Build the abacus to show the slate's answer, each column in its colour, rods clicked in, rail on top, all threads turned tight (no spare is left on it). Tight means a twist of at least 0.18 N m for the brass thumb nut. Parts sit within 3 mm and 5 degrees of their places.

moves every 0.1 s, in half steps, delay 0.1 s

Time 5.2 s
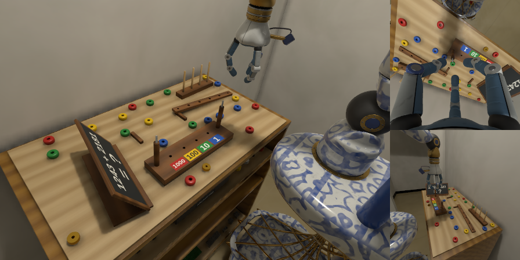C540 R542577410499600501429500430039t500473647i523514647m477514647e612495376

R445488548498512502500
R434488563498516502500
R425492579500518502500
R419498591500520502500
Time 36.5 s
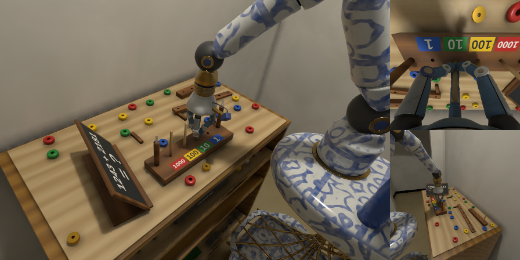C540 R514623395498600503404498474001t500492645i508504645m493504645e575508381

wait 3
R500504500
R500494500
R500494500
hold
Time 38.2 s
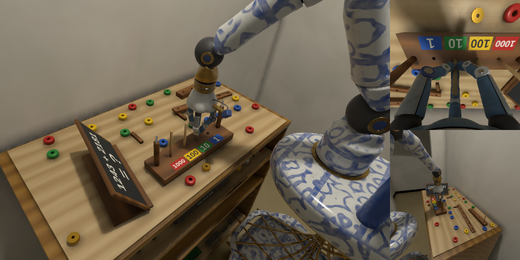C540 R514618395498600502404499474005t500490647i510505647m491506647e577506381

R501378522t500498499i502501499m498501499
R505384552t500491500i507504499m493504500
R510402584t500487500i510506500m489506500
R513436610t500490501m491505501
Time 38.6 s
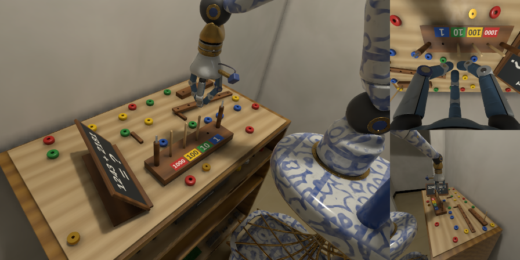C540 R515590403498600503404499474016t500484646i514508646m487508646e589500381

R515468628i505503501
R517498638m497502501
R517518638t500499500
R516530634
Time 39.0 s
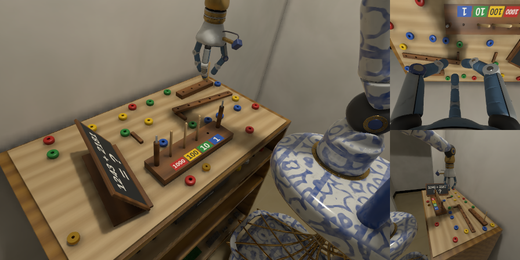C540 R519585431499600502404499474032t500476647i521512646m479512647e585504391

R516534632500500500500
R516536634
R518536635
R518536633502500500500
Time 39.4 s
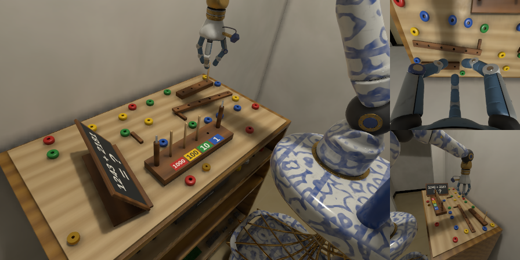C540 R521591456499600501404499474032t500476647i521512646m479512647e580510403

R516536632
R515538630
R516536623
R512528594
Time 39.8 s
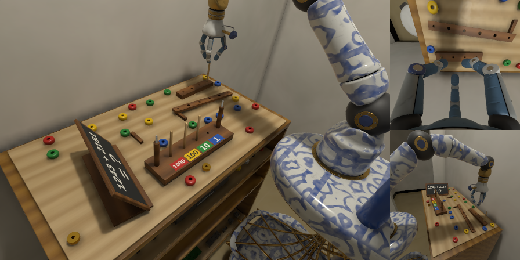C540 R525598485500600501404500474032t500476647i521512646m479512647e575526421

R506518558
R502508528
hold
R498500500500500500500
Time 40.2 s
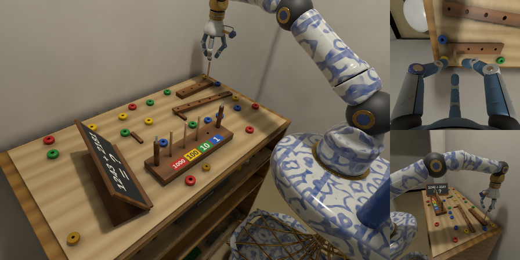C540 R527602499500600502404500474033t500476647i521512646m479512647e574540432

hold
hold
hold
hold
R500514500t500505500i496498500m505497500
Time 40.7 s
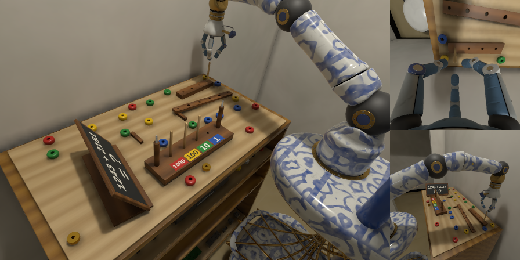C540 R527602499500600502404500474033t500476647i521512646m479512647e574541432

R500530500498500500500
R500548500t500505500i496498500m505497500
R500564500t500502499i497498499m504498498
R500572500t500509496i489494494m512493494
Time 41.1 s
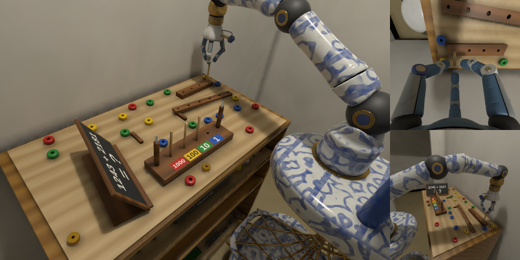C540 R527608499500600501404500474023t500480647i517510647m483510647e573542433

R500570500t500502499i497499499m503498499e488518501
R502554500t500508497i490495495m510494495
R502532500t500513494i485491491m515491490
R500514500t500498501i502501501m498501501
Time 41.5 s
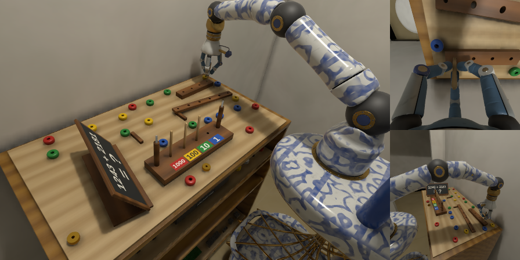C540 R527623499500600501404500473008t500486644i510506643m491505644e571545433

Rt500493503i508504505m490506505
Rt500493504i510505506m489507506
R500500500i506503503m493504503
Rt500500501i501500501m499501501
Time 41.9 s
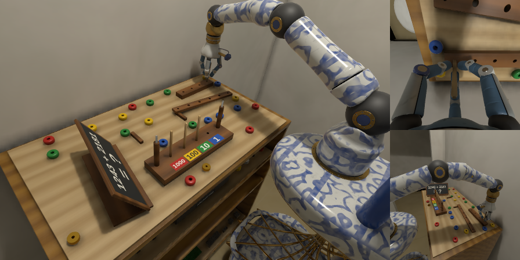C540 R527625499500600501404500473018t500483646i514508646m486508646e571546433

Rt500509499i493496499m506496500
Ri493496500
Ri494497499m506496499
Rt500502500
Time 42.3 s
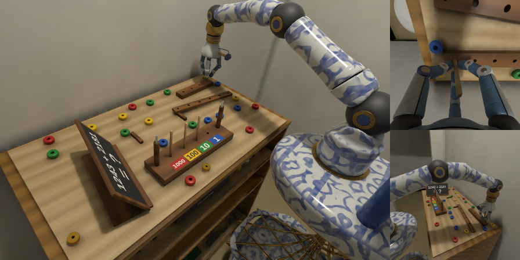C540 R527624499500600501404500474008t500489647i511506647m488506647e571546433

hold
Ri497499499m504499499
Ri496498499m505498499
Ri495497499m506498499
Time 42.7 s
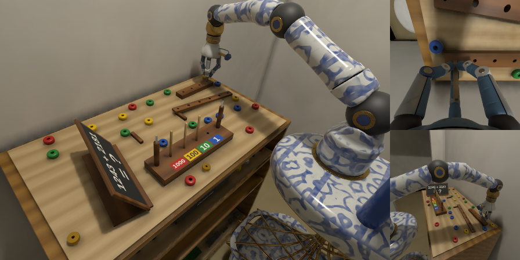C540 R527624499499600501404500474006t500490647i510505647m490505647e571546433

Rt500501499i494497498m507497498
Rt500502499i493497497
Rt500503499i493498497m507498496
hold
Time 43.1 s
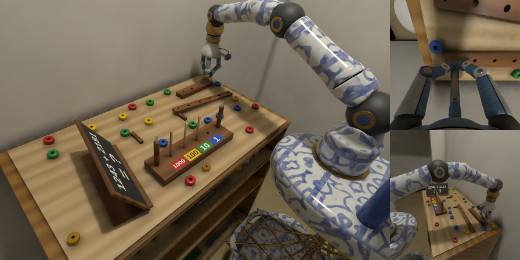C540 R527624499499600501404500474004t500489647i509504647m491504648e571546433

hold
hold
R500488500t500502499i497499499m502499499
R500472500t500509495i487493492m512493493
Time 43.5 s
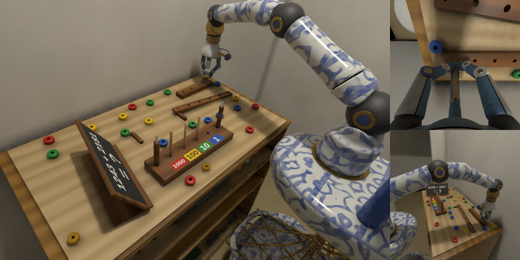C540 R527624499499600501404500474004t500490647i509505647m491505647e571546433

R500446498t500517490i478488484m522488484
R500422492t500521487i472485478m528485478
R498412462i473485479
R496416425
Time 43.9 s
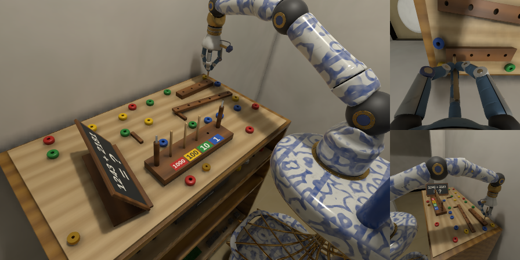C540 R527611498499600501404500474002t500492646i508504647m492504646e573537429

R496438393500500498500
R498464374
R498480365
R497484362
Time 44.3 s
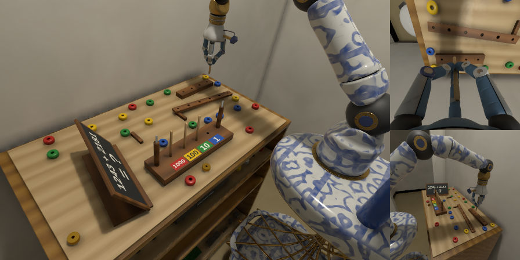C540 R526600477499600502404500474001t500492646i508504647m492504646e576521416

R497486360
R495490362
R497492362
R497494362
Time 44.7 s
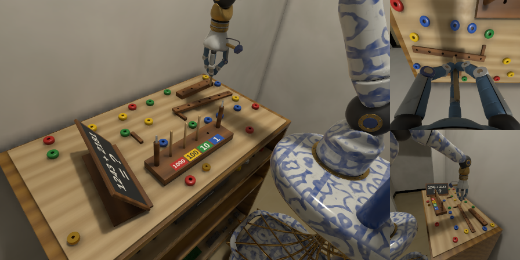C540 R525597447499600502404500474001t500492646i508504647m492504646e583507398

R495506362
R497524368
R498554386
R500574412
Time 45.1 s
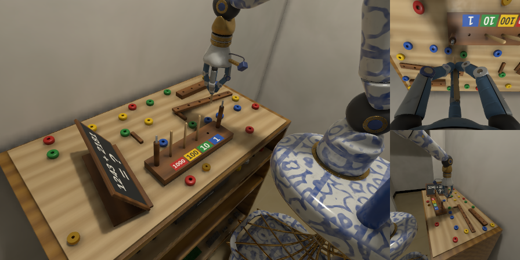C540 R524601415499600501404500474001t500492646i508504647m492504646e589501384

R499570449498500500500
R499552478
R501526494
hold
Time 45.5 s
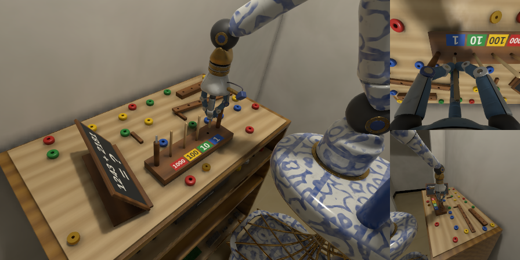C540 R524613405499600501404500474001t500492646i508504647m492504646e585503383

R500500500
R500500500
hold
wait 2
R500508502499500504500
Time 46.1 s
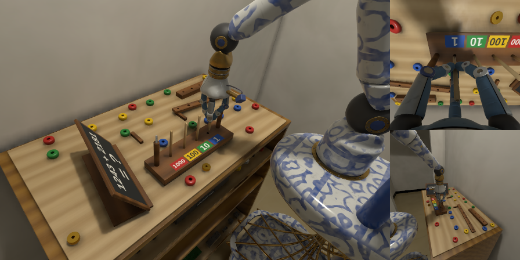C540 R524615405499600500404499474001t500492646i508504647m492504646e585503384

R500518502498500509500
R502520502
R502518500498500502500
R500520500
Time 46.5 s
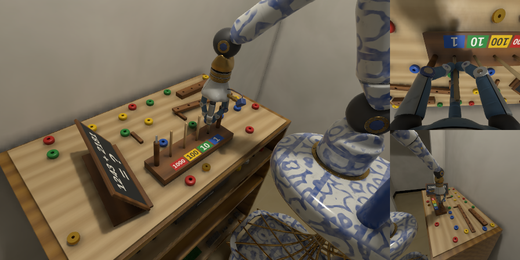C540 R524618405495600499404495474001t500492646i508504647m492504646e584503385

R500522500
R500520500
R500518500t500519488i473486479m528486478
R500518500
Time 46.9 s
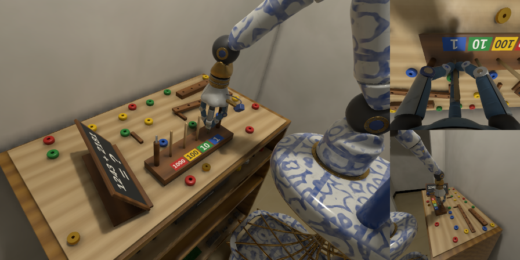C540 R524622405495600499404495473001t500492646i508504647m492504646e582505386

R502520500
R500520500t500520488i474485479m526485480
R500518500
hold
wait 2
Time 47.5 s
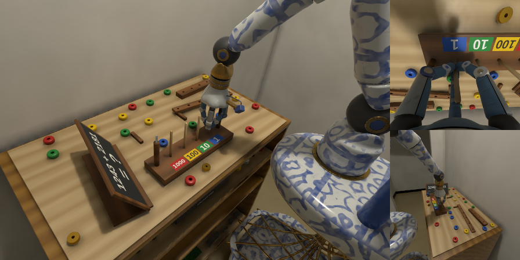C540 R524623405495600499404495473001t500492645i508504646m492504646e581505386

hold
hold
R500504500
R500494500
R500494500
R500494500
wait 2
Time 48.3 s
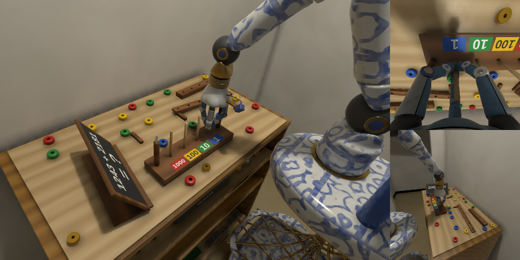C540 R524623405495600499404495473001t500492646i508504646m492504647e582505386

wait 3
R500494500t500511494i486492491m514492491
R500486498t500501500i499500500m501500500
R499456494500504500500t500499500i501500500m499500500
R495424487500508500500t500499499i501501499m499501499
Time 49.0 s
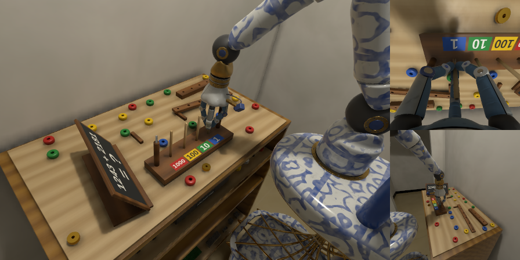C540 R524619405495600499403495475005t500489647i509504647m490505648e584503385

R492412471500518498500t500500499i502501500m499501499
R484414454500528498500t500499499i503502500m499501499
R480438433499542496500t500492499i508505500m493504499
R476468417497552496500t500487500i512507500m489506500
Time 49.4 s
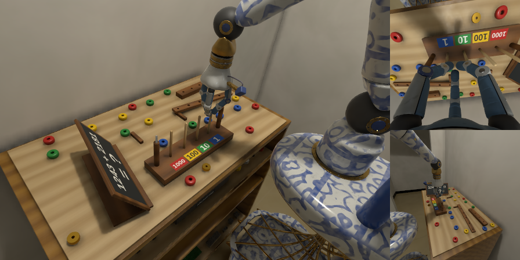C540 R521601395496600500400496495012t500486646i512506646m488507646e591500379

R472504406497560496500t500484500i515509500m486508500
R471538402499564496500
R472564404500562498500
R472582408500558498500e438528456
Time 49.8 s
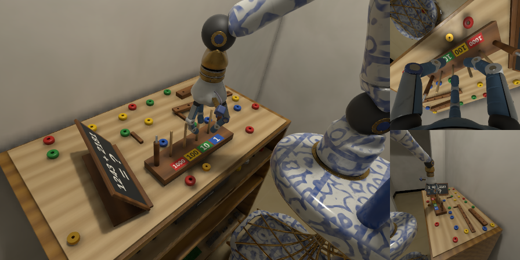C540 R515606377498600500407498535042t500471646i525514646m476514646e587501374

R477588421500552498500
R482586432500544500500
R488566453500530502500
R495542475500518502500
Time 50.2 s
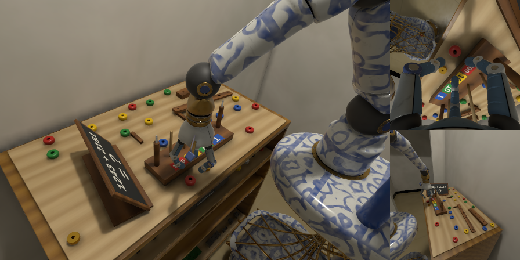C540 R510625359500600501426499567045t500470646i527515646m474515646e571510363

R498520490
R500506498498502500500
R500500500
hold
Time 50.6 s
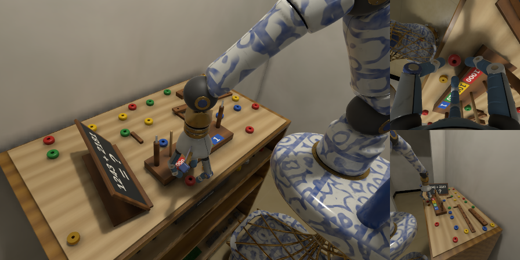C540 R510628358499600501429499570045t500470646i527515646m474515646e569511362

hold
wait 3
R502516500t500502500i498499500m502499500
R504530499t500504500i496498500m504498500
R502534500
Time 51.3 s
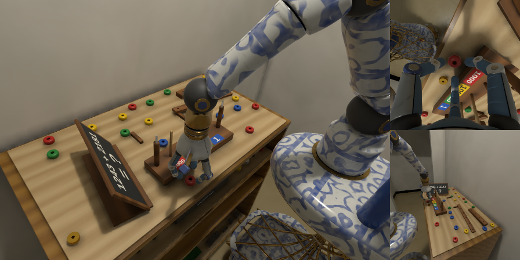C540 R510630358500600500429499570043t500471646i526515646m475515646e569512362

R502526500t500504500i496498500m504498500
R500518500t500504500i496498500m504498500
R500510500t500504500i496498500m504498500
Rt500504500i496498500m504498500
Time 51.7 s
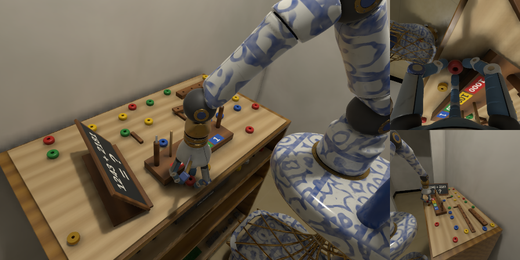C540 R510635358500600501429499570032t500476646i521512646m480512646e565515362

Rt500504500i496498500m504497500
Rt500501500i498499499m502498499
Rt500505498i493496497m507496497
Rt500509496i488493494m512493494
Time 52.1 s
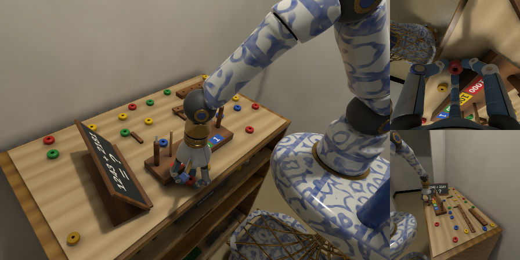C540 R510636358499600500429499570028t500478647i519512647m481511647e565515362

Rt500510495i487492493m513493493
hold
Rt500509496
R500494500i488493494
R498468500
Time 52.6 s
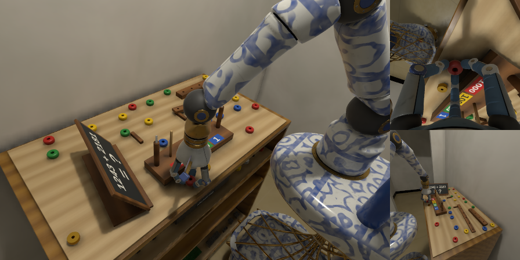C540 R510636358499600500429499570026t500479646i518511646m483510646e565515362

R496436503500494500500
R490414512500480500500
R480406521500464500500
R473406528500448498500
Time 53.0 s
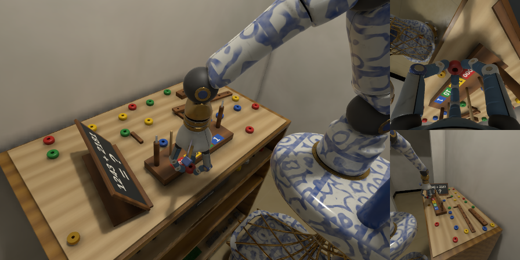C540 R509621359499600500422499562026t500479646i518511646m483510646e571510364

R469410535500436498500
R463424538500428500500
R462442541500426500500
R464466540500428500500
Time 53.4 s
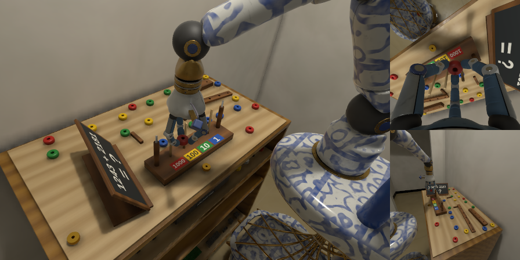C540 R501603367499600500402499518026t500479646i518511646m483510646e575507370

R467490538500434500500
R475504528500450500500
R483508518500468500500
R493506508500484500500i489492494
